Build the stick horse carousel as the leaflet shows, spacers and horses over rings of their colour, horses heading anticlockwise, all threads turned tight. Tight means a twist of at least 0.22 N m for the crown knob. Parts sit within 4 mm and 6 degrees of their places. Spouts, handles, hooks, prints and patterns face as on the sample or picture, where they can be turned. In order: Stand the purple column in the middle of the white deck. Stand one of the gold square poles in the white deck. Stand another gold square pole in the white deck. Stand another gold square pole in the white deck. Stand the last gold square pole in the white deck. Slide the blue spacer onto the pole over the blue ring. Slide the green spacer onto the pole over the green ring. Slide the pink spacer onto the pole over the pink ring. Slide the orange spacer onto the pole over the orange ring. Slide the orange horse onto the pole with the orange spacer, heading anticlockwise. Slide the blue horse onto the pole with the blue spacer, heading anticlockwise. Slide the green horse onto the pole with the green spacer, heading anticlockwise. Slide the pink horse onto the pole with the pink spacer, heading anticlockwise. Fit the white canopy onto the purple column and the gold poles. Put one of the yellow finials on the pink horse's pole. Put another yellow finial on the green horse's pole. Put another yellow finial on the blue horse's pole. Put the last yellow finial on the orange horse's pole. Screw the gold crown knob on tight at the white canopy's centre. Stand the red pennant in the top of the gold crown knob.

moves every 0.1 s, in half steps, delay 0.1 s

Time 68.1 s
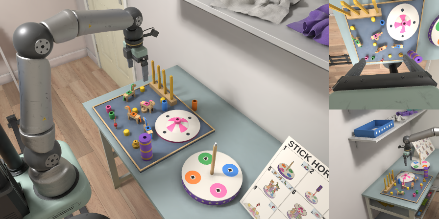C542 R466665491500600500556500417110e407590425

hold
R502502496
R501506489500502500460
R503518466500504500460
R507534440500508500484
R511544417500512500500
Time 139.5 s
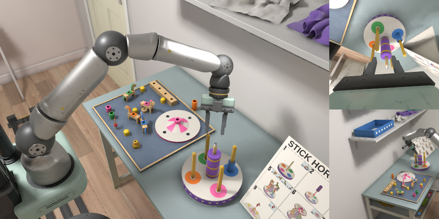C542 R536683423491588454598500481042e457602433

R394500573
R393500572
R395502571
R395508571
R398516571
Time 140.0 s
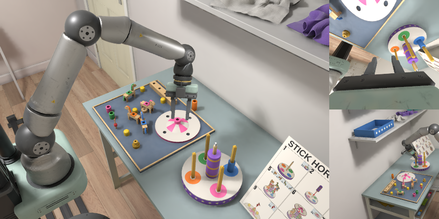C542 R507684442491588454598500481042e439589438

R398528571
R401540568
R404546566
R404550566
R402552567
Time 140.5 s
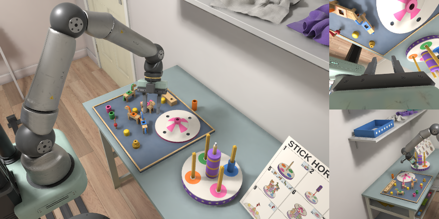C542 R476693463491588454598500481042e428585444

R404552566
R404552566
R405552564
R405552564
R405550564
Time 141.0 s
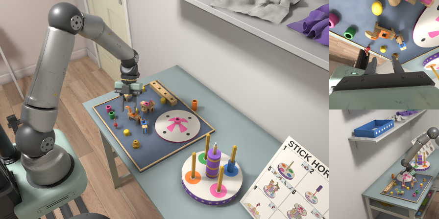C542 R452707479491588454598500481042e422589455

R411544562
R420538554e471526543
R447524534
R473512518
R491504508
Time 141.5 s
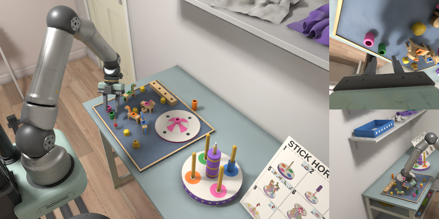C542 R430717494491588454598500481042e415596467

hold
hold
R500500500
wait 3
R502508499
R502518499
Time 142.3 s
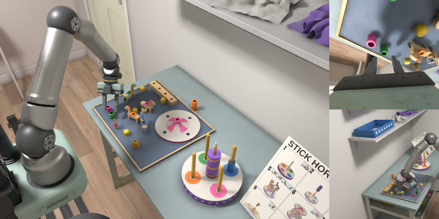C542 R429718495491588454598500481042e415596467

R502532499
R500540500
R500536500
R500522500
R500512500
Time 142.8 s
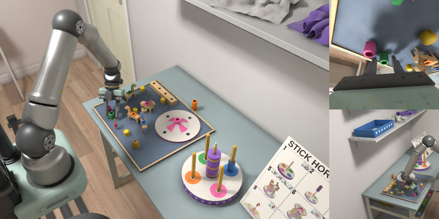C542 R429727494491588454598500481042e416601472

hold
hold
R500498500500500500460
R500498500500500500460
R500500500500500500473
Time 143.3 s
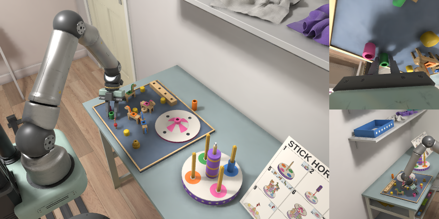C542 R429727495491588454598500481024e417602472

hold
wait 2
R500494500
R502484499
R515462490
R532440479
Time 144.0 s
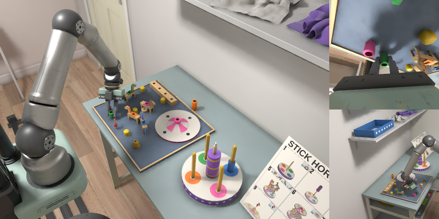C542 R430725494491588454598500481024e416601471

R557426462
R578424447
R590424439
R592426438
R590428439
